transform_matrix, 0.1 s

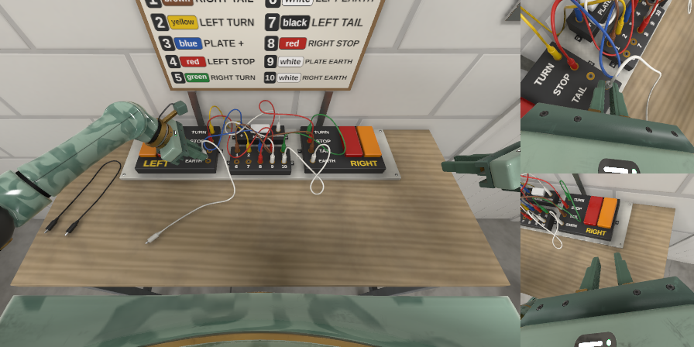R 386 -403 210, 56 24 -79, 41 -91 1, 26. L 511 167 78, 19 -55 -81, -94 -33 0, 11. Base. Head 0 57. Camera 107 0 606, 54 0 -84, 0 -100 0
right matrix: 0.718 0.411 0.562 0.386 0.333 -0.911 0.242 -0.403 0.612 0.014 -0.791 0.210; gripper: 0.026
left matrix: 0.271 -0.943 0.193 0.511 -0.763 -0.333 -0.553 0.167 0.586 0.002 -0.810 0.078; gripper: 0.011
base: 0.000 0.000 0.000
head: 0.002 1.000

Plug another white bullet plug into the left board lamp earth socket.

right matrix: 0.717 0.412 0.562 0.385 0.333 -0.911 0.242 -0.402 0.612 0.014 -0.791 0.210
left matrix: 0.271 -0.943 0.193 0.511 -0.763 -0.333 -0.554 0.167 0.586 0.002 -0.810 0.078; gripper: 0.000
